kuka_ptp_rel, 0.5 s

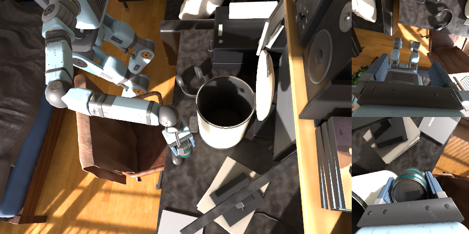R joints 106 71 -114 68 -104 68 -122, 640 -787 356, 24 -37 -90, -84 -55 0, 64. L joints 126 15 -94 87 -55 97 -107, 511 0 649, 0 0 -100, 0 -100 0, 94. Torso joints 345. Camera 754 -1020 1237, -16 37 -92, 99 11 -13

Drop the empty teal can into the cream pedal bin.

R: PTP_REL {A1 3.87, A2 -7.77, A3 3.28, A4 -1.03, A5 -0.69, A6 8.12, A7 3.44}
R: GRIP(58.4)
